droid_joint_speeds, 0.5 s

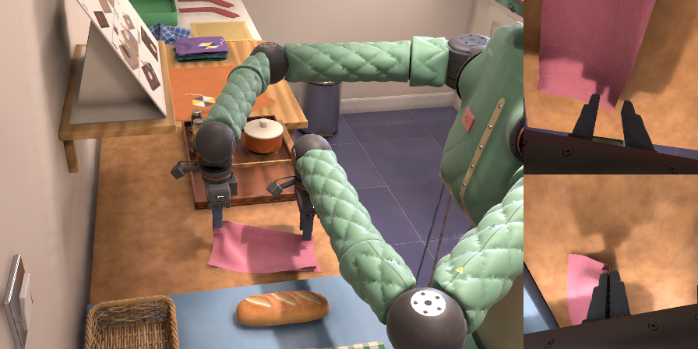R joints 85 20 -85 93 85 -92 70, 785 76 74, 0 2 -100, 4 -100 -2, 2. L joints 81 42 -87 128 82 -93 84, 578 88 38, 0 2 -100, -3 -100 -2, 30. Torso joints 577. Base. Camera 850 1158 915, -13 -83 -55, -99 14 2

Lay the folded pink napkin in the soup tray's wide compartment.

[0.00, 0.00, 0.00, 0.00, 0.00, 0.00, 0.00, 1.00, -0.02, 0.00, -0.01, -0.01, -0.02, 0.01, -0.02, 0.73, 0.000, 0.000, 0.000, 0.000]
